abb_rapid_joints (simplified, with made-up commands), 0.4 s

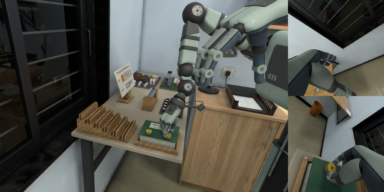R joints 116 15 14 120 -9 29 -51, 437 -111 887, 0 0 -100, 80 60 0, 9, tips 12 25 104, 14 55 105, 5 37 54, -9 35 48. L joints 155 45 55 108 70 -14 -30, 492 241 1245, 0 0 -100, -100 0 0, 81, tips 13 10 103, 18 -89 104, 3 -89 105, -11 -90 102. Torso joints 805. Base. Camera 661 472 1315, -17 -90 -40, -99 15 8
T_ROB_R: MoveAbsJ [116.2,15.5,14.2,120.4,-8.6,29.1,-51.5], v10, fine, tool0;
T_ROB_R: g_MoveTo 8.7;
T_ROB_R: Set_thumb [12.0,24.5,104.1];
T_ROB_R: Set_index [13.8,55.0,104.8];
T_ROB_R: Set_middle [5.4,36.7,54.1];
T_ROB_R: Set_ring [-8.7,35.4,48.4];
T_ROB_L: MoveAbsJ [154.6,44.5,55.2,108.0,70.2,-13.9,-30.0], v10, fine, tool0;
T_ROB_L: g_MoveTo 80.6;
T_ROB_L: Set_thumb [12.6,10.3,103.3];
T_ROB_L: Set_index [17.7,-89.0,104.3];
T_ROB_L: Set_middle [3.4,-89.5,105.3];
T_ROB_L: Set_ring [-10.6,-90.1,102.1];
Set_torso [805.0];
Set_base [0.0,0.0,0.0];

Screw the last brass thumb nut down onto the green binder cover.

T_ROB_R: MoveAbsJ [114.7,3.1,26.8,123.1,31.7,41.5,10.6], v150, fine, tool0;
T_ROB_R: g_MoveTo 0.0;
T_ROB_R: Set_thumb [16.2,36.7,100.9];
T_ROB_R: Set_index [15.2,42.6,100.8];
T_ROB_R: Set_middle [5.4,37.5,52.9];
T_ROB_R: Set_ring [-8.7,36.0,47.1];
T_ROB_L: MoveAbsJ [154.6,44.6,55.2,108.1,70.2,-13.8,-30.0], v10, fine, tool0;
Set_base [-0.1,0.0,0.0];
